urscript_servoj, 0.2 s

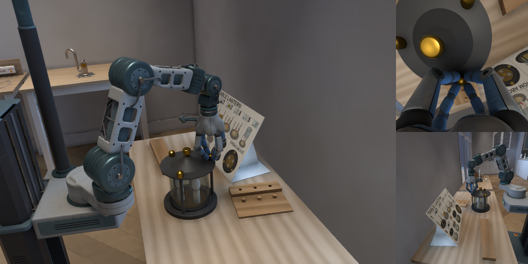R joints 54 -86 17 98 1 65 7, 485 67 194, 0 -1 -100, 91 41 0, 18, tips 0 -19 157, 19 0 157, 0 19 157, -18 0 158. Torso joints 592. Base. Camera 308 -974 785, 12 90 -43, 99 -15 -5
servoj([0.9419, -1.4987, 0.2909, 1.7185, 0.0141, 1.1321, 0.1179])
rq_move(226)
set_thumb([0.000, -0.019, 0.157])
set_index([0.019, 0.000, 0.157])
set_middle([0.000, 0.019, 0.157])
set_ring([-0.018, 0.000, 0.158])
set_torso([0.592])
set_base([0.000, 0.000, 0.0000])

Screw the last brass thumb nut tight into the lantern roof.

servoj([0.9850, -1.5356, 0.3102, 1.6918, -0.0042, 1.1372, 0.6431])
rq_move(249)
set_thumb([0.000, -0.011, 0.153])
set_index([0.009, 0.001, 0.152])
set_middle([0.001, 0.007, 0.151])
set_ring([-0.004, 0.001, 0.151])
set_base([0.000, 0.000, 0.0003])
